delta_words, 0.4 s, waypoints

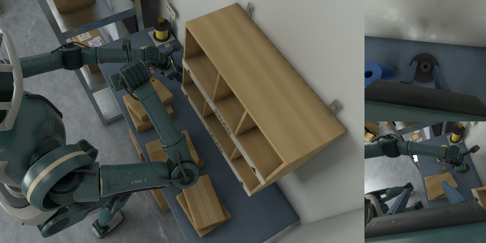R -155 740 513, -25 82 51, 90 0 44, 82. L 23 1030 750, 58 79 20, 33 0 -94, 40. Base. Camera 1053, 2 90 44, 100 -2 0

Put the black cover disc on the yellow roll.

R right 0 L right 3 down 3 away 1 tipaway 0 B500500500
